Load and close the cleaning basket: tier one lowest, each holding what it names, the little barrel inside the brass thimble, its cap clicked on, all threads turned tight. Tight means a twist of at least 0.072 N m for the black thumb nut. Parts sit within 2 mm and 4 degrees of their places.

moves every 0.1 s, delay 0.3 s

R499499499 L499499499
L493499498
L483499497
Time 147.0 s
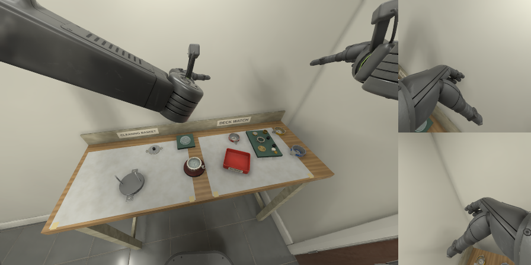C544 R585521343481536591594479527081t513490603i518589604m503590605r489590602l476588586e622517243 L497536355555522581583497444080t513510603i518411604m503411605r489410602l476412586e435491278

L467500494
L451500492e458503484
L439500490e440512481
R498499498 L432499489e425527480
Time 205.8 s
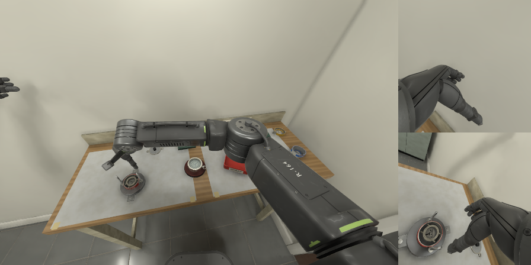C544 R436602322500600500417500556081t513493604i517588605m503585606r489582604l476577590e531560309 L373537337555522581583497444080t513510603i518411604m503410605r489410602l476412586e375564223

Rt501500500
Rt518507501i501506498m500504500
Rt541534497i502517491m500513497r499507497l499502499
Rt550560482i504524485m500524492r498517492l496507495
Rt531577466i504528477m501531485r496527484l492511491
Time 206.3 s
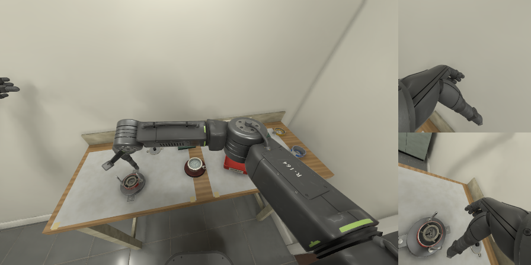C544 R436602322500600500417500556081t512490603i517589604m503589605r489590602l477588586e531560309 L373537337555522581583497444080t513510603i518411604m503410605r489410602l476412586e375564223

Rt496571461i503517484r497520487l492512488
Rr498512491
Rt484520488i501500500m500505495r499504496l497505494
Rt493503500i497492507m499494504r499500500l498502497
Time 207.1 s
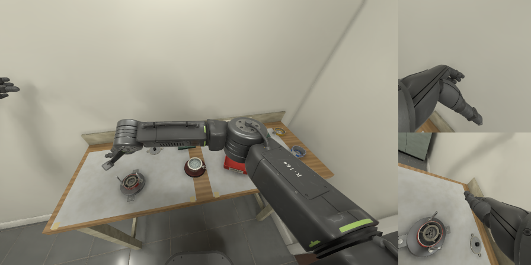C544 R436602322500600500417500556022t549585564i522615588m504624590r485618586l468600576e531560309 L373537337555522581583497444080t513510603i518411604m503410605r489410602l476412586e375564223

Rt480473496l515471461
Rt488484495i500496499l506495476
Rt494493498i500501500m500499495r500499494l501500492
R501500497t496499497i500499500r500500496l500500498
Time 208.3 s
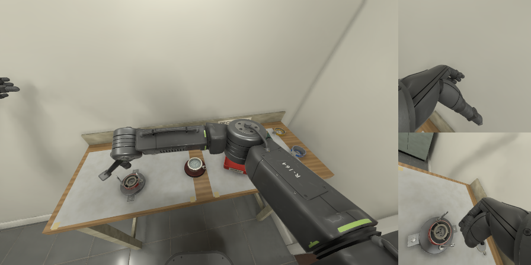C544 R436605315500600500417500557000t518537568i514541605m505536563r491534556l481533550e531562309 L373537337555522581583497444080t513510603i518411604m503410605r489410602l476412586e374564223

R501519498
R501519499
R501519499
R501519499e499519496
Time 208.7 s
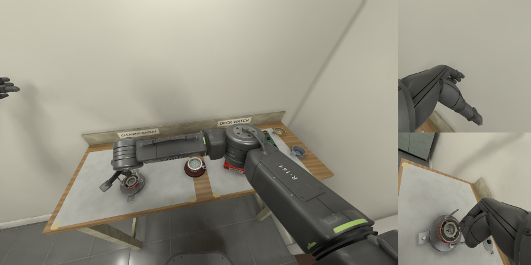C544 R436610312500600500418500557000t518537568i514541605m505536563r491534556l481533550e531565308 L373537337555522581583497444080t513510603i518411604m503410605r489410602l476412586e375564223

R501518499e498520495
R502515499
R502509499
R503504497
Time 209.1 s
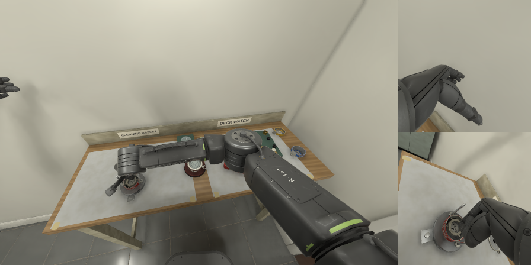C544 R436617312500600500417500556000t518537568i514541605m505536563r491534556l481533550e531569307 L373537337555522581583497444080t513510603i518411604m503410605r489410602l476412586e374564223

R503500496
R504499496
hold
hold
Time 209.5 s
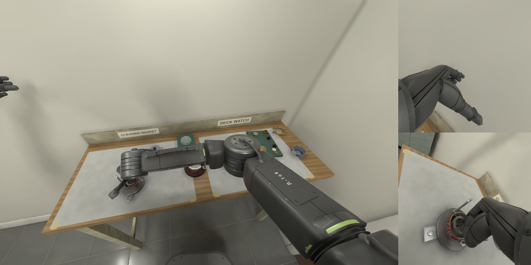C544 R436620311500600500417500556000t518537568i514541605m505536563r491534556l481533550e532573306 L373536337555522581583497444080t513510603i518411604m503410605r489410602l476412586e374564223

hold
hold
hold
R502499498
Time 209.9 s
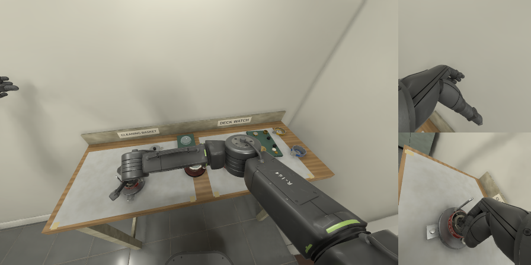C544 R437620311500600500417500557000t518537568i514541605m505536563r491534556l481533550e532573306 L373536337555522581583497444080t513510603i518411604m503410605r489410602l476412586e374564223

R503499497
hold
R503500497
hold
R502499498
hold
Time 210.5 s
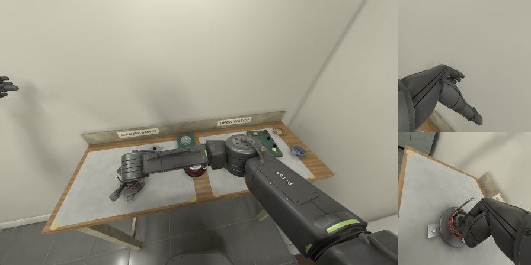C544 R437620310500600500417500556000t518537568i514541605m505536563r491534556l481533550e533573306 L373536337555522581583497444080t513510603i518411604m503410605r489410602l476412586e374564223

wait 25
R501500498
R502500498
hold
R502499498
hold
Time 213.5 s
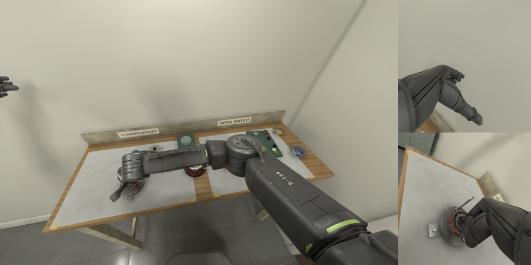C544 R438620310500600500417500557000t518537568i514541605m505536563r491534556l481533550e533573307 L373536337555522581583497444080t513510603i518411604m503410605r489410602l476412586e374564223

Rr500500499
hold
Rr501500499
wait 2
R500499500
R499498501r499500501
R499497501
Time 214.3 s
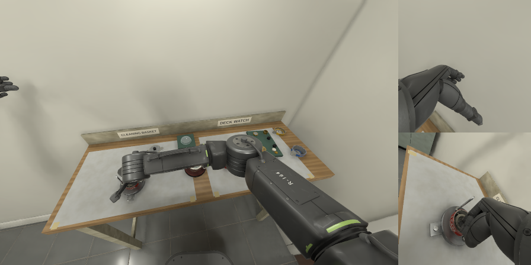C544 R438620309500600500417500556000t518537568i514541605m505536563r492534555l481533550e533573307 L373536337555522581583497444080t513510603i518411604m503410605r489410602l476412586e374564223

R499494501
R500487501
R501478500
R501463499e498478505
R501452502e497463507
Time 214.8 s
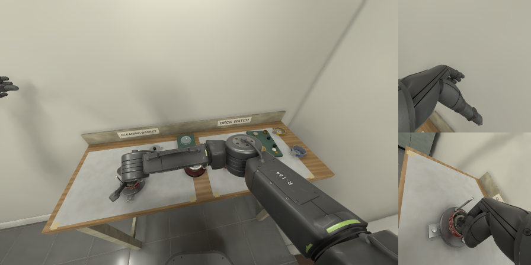C544 R438620310500600500417500556000t518537568i514541605m505536563r491534556l481533550e533573307 L373536337555522581583497444080t513510603i518411604m503410605r489410602l476412586e374564223

R498455515e496462506
R497468529e496470504
R496484533e497485501
R497493528e495496499
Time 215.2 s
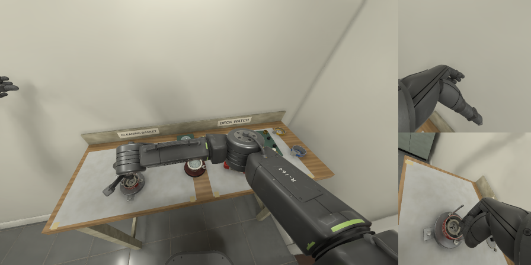C544 R437610310500600500417500556000t518537568i514541605m505536563r491534556l481533550e532567308 L373536337555522581583497444080t513510603i518411604m503410605r489410602l476412586e374564223

R499497516e497499499
Re498501499
hold
hold
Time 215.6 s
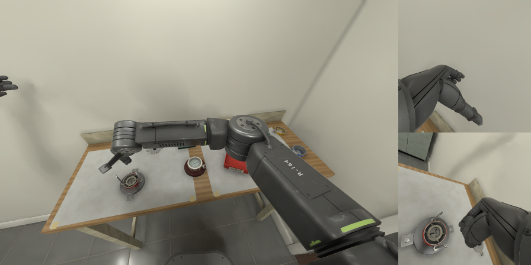C544 R436601320500600500417500556000t518537568i514541605m505536563r491534556l481533550e532559309 L373535337555522581583497445080t513510603i518411604m503410605r489410602l476412586e374563223

hold
hold
Rt500500506i499507502m500500503
Rt498493525i499523504m500502517r500499511l500498504
Rt496473536i501535502m499519535r499508532l500500522
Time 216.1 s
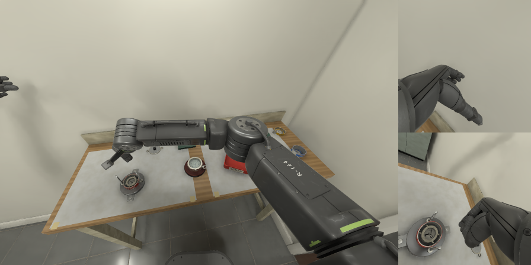C544 R436602322500600500417500556000t518537568i514541605m505536563r491534556l481533550e531559309 L373536337555522581583497444080t513510603i518411604m503410605r489410602l476412586e374564223

Rt495457529i502539498m498546538r498538545l497521539
Rt497460514i504527497m499546526r498552535l494550533
Rt499474501i503519496m500535509l495554515
Rt500488498m500517500r500526501l498534499
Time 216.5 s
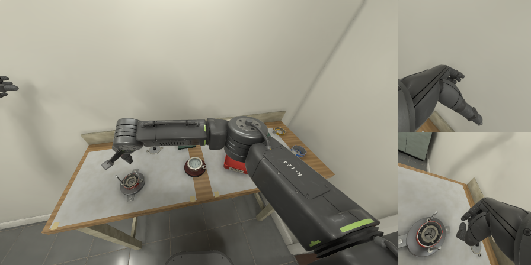C544 R436602322500600500417500556017t515525598i514565608m504543589r491534577l482530563e531559309 L373536337555522581583497444080t513510603i518411604m503410605r489410602l476412586e374564223

Rr500512499l500515494
Rl500506497
R502498499t500506501i500497501m500497500r500498499l500500501
R509494502502501501500t500505501i500495501m500495500l500498501
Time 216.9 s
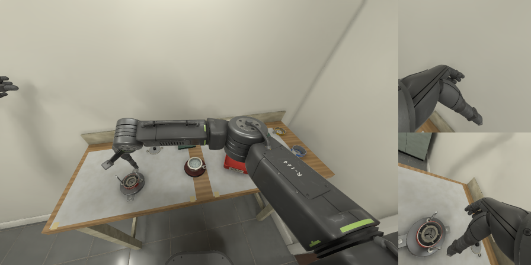C544 R436602322500600500417500556081t513490604i517588605m503587606r489586603l476583588e531559309 L373536337555522581583497444080t513510603i518411604m503410605r489410602l476412586e374564223

R519489505503502503500t499505501m500495500
R535484510506504507500t499504501i500499500m500499500r500497500l500499501
R549481514508505510500t500508501i500498501m500499500
R560482518511507513500t500501500i500499500m500499500l501498501
